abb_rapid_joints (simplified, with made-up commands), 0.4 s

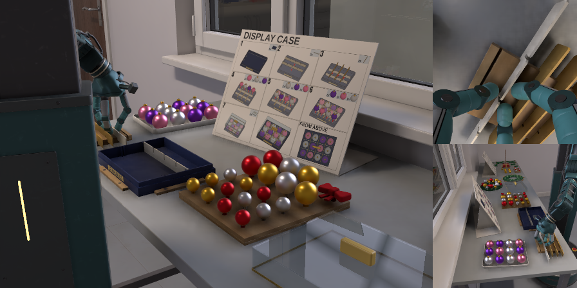R joints 13 16 58 -41 -60 -102, 460 -150 32, 0 0 -100, -27 96 1, 18, tips 0 -17 153, 15 9 152, -15 9 153. Torso joints 834. Base. Camera -930 -131 449, 92 -21 -33, -23 -97 -3
MoveAbsJ [12.8,16.2,57.7,-40.7,-59.7,-101.6], v10, fine, tool0;
g_MoveTo 18.2;
Set_thumb [0.0,-17.3,152.5];
Set_index [15.0,8.7,152.4];
Set_middle [-15.2,8.8,152.6];
Set_torso [833.6];
Set_base [0.0,0.0,0.0];

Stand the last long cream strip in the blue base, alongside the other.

MoveAbsJ [12.8,16.1,57.7,-40.8,-59.6,-101.5], v10, fine, tool0;
g_MoveTo 14.4;
Set_thumb [0.0,-14.3,152.5];
Set_index [13.0,7.7,152.4];
Set_middle [-12.2,6.8,152.6];
